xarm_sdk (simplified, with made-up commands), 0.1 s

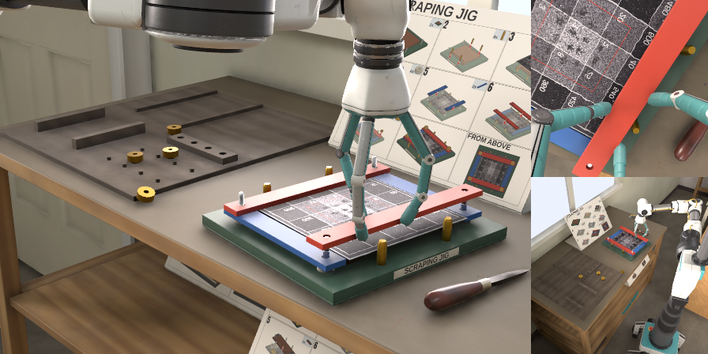R 391 -578 69, 2 0 -100, -36 -93 0, 56, tips 0 -17 202, 36 23 201, -37 22 200. Base. Camera -529 -984 508, 80 49 -36, 52 -85 0
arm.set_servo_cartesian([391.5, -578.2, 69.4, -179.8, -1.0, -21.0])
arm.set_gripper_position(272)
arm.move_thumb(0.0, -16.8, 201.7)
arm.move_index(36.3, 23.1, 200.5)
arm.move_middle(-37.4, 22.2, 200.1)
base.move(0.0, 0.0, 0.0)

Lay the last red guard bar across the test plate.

arm.set_servo_cartesian([391.5, -577.8, 68.4, -179.8, -1.2, -21.1])
arm.set_gripper_position(201)
arm.move_thumb(0.0, 0.5, 196.3)
arm.move_index(33.7, 10.1, 199.4)
arm.move_middle(-34.5, 9.3, 198.9)
base.move(0.0, -0.2, 0.0)
